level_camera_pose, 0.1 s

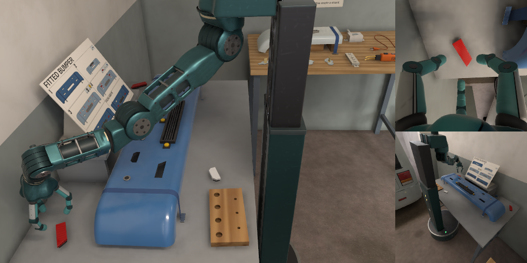R -474 746 702, 0 100 0, 78 0 -62, 68, tips 0 -42 153, 37 22 153, -37 21 153. Base. Camera 845, -3 56 83, 100 6 0
R381687426500600500578500438068t500500500i500500500m500500500 B500500500

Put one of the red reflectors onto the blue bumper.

R381691426i500501500
